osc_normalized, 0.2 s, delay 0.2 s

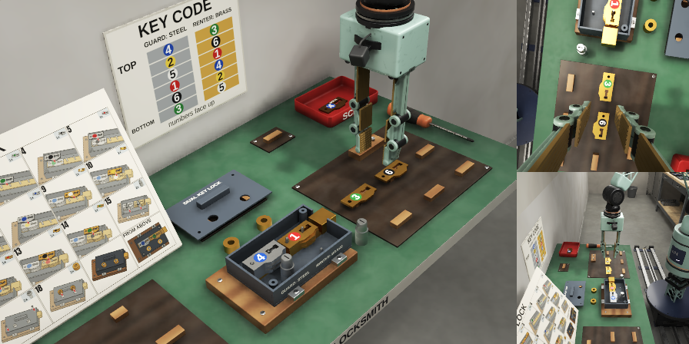R 713 -63 111, 1 1 -100, 86 -52 1, 48. Base. Camera 619 887 750, 26 -77 -59, -96 -26 -8

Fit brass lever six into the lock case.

[-0.053, -0.091, -0.158, 0.000, 0.000, 0.000, 0.46, 0.000, 0.000, 0.000]
